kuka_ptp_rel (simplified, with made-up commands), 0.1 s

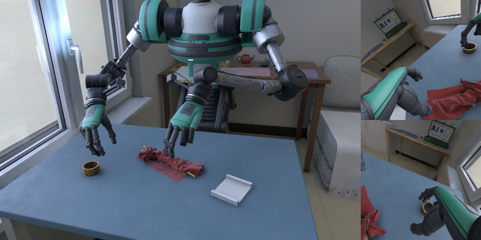R joints 20 40 -21 106 41 -61 34, 529 -199 75, 1 32 -95, 100 -1 1, 65, tips 15 7 124, 24 87 126, 6 87 125, -10 41 66, -21 40 59. L joints 44 30 -51 105 28 -73 46, 522 38 102, -1 -13 -99, -98 19 -1, 75, tips 15 -2 125, 23 -91 126, 6 -92 126, -10 -40 66, -21 -39 60. Torso joints 263. Base. Camera 1180 264 478, -88 -29 -39, -30 95 -3

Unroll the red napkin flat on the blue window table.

R: PTP_REL {A1 -0.24, A2 -0.42, A3 -2.07, A4 3.85, A5 -4.60, A6 -3.70, A7 2.74}
R: GRIP(63.3)
R: SET_thumb({thumb_x 0.0, thumb_y -3.0, thumb_z 0.0})
R: SET_index({index_x 0.4, index_y 1.2, index_z 0.0})
R: SET_little({little_x -0.4, little_y -1.0, little_z 0.8})
L: PTP_REL {A1 -0.09, A2 0.22, A3 -0.05, A4 -0.87, A5 0.71, A6 1.36, A7 -1.41}
L: GRIP(69.4)
L: SET_middle({middle_x 0.0, middle_y 2.4, middle_z 0.0})
